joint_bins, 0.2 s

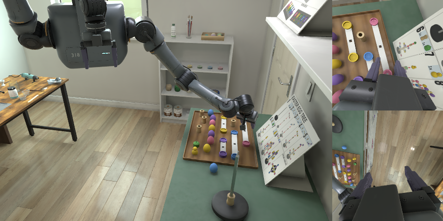R joints 149 3 -108 112 -50 49 -153, 316 55 522, 0 0 -100, 0 -100 0, 94. L joints -5 35 23 71 51 -93 54, 216 758 111, -39 40 -83, 72 69 0, 41. Torso joints 688. Base. Camera 1252 144 816, -87 14 -48, 17 99 -1

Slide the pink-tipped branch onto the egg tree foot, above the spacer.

128 128 128 128 128 128 128 255 135 132 125 105 134 128 143 112 128 128 128 128
